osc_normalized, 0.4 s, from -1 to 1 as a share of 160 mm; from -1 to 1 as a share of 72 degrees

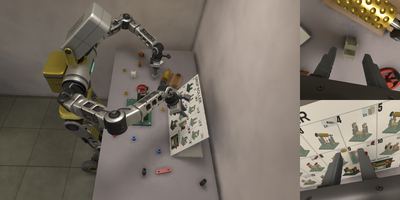R 623 -181 235, 60 -2 -80, -3 -100 0, 29. L 475 280 69, 0 0 -100, -3 -100 0, 49. Base. Camera 393 -799 1166, 4 59 -80, 100 2 6

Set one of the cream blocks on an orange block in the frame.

[0.000, 0.000, 0.000, 0.000, 0.000, 0.000, 0.48, -0.002, 0.003, -0.161, 0.000, 0.000, 0.006, 0.11, 0.000, 0.000, 0.000]
